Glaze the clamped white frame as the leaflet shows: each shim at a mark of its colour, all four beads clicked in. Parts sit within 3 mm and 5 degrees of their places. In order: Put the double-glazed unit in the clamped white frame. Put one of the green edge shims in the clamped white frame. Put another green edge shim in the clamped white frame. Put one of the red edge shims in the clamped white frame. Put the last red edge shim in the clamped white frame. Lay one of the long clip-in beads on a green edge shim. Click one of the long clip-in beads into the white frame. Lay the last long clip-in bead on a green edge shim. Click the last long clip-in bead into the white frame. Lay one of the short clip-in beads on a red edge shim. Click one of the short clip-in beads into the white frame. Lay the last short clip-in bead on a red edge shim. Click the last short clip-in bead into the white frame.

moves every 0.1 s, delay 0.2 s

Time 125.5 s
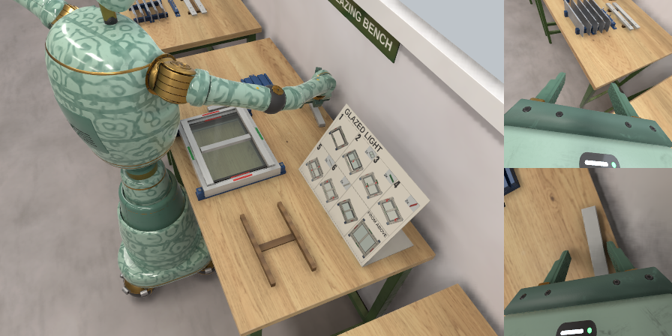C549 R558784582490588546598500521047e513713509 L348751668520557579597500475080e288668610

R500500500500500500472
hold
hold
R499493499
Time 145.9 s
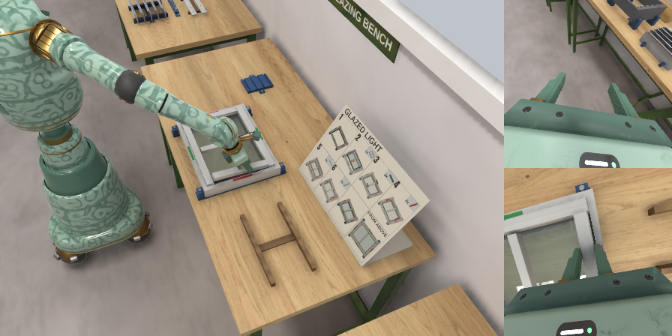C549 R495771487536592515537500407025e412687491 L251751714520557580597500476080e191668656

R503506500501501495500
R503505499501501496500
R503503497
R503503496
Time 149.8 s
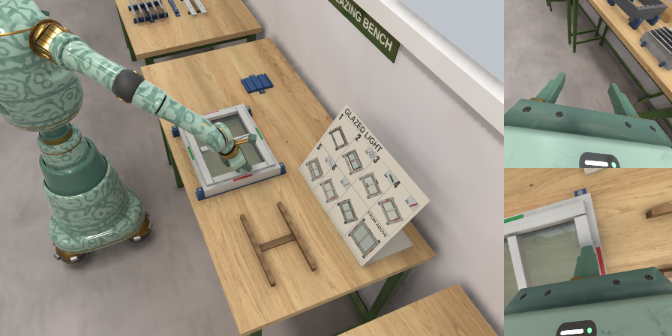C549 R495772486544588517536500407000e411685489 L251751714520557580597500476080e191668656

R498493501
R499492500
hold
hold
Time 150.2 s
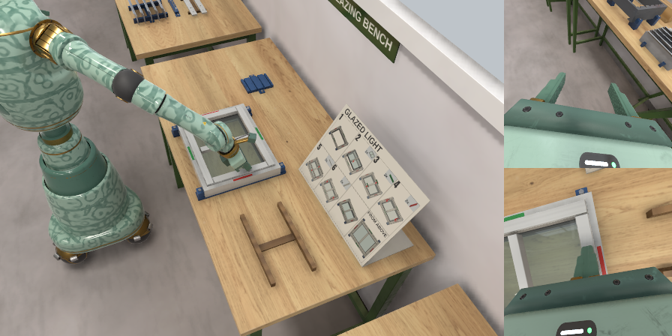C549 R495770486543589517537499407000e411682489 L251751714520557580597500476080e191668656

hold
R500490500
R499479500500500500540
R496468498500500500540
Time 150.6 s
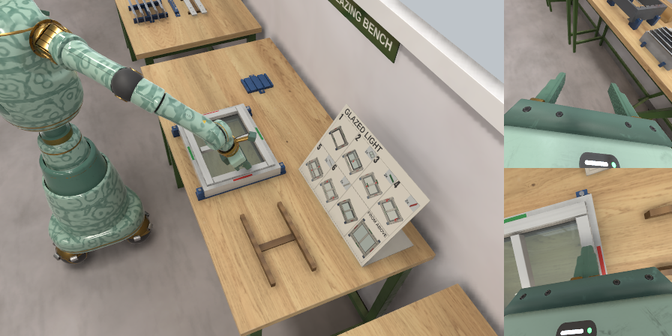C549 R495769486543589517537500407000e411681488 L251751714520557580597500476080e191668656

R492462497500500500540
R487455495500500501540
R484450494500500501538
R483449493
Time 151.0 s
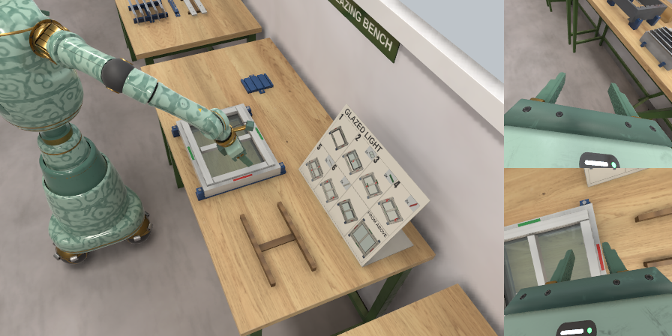C549 R492753485543589516537499407081e406668485 L251751714520557580597500476080e191668656

R483453494
R486462495
R491474497
R496486498
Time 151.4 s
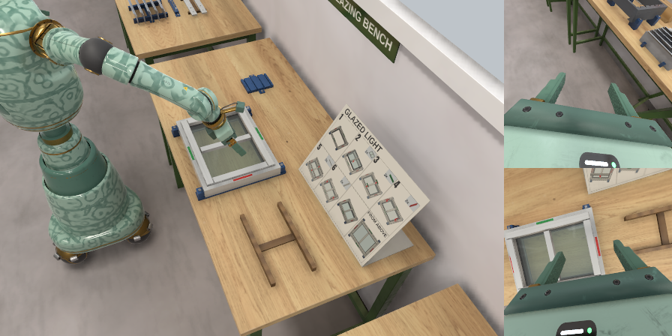C549 R485734482543589516536499407091e397652482 L251751714520557580597500476080e191668656

hold
hold
hold
hold
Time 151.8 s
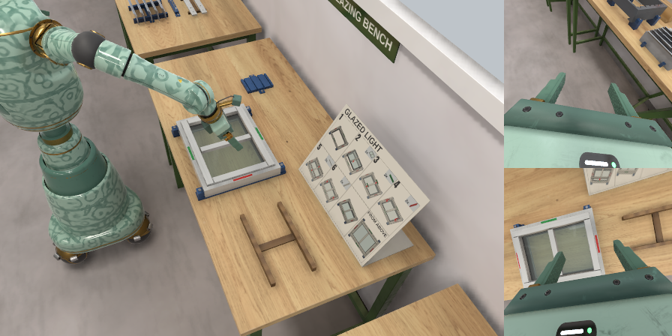C549 R484730482543589516537500407091e396650482 L251751714520557580597500476080e191668656

hold
hold
hold
hold
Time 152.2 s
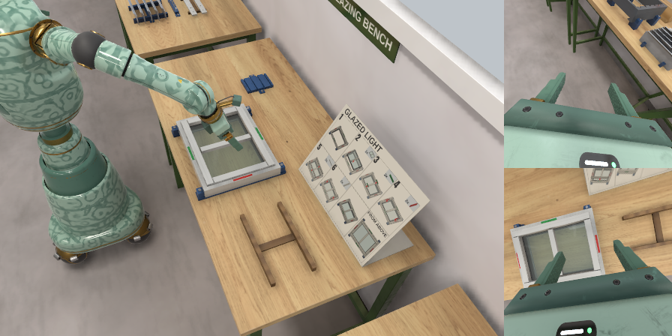C549 R484730482543589517537500407091e396650482 L251751714520557580597500476080e191668656

hold
hold
hold
hold
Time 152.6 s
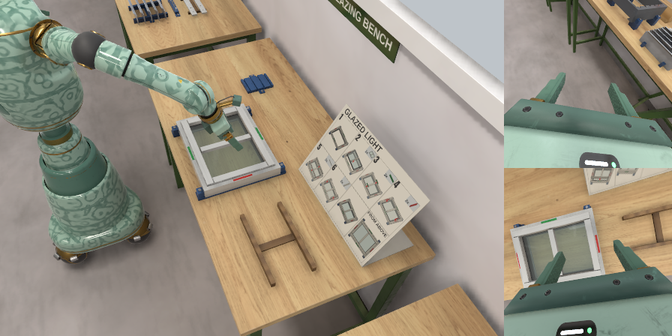C549 R484730482543589517537500407091e396650482 L251751714520557580597500476080e191668656

done
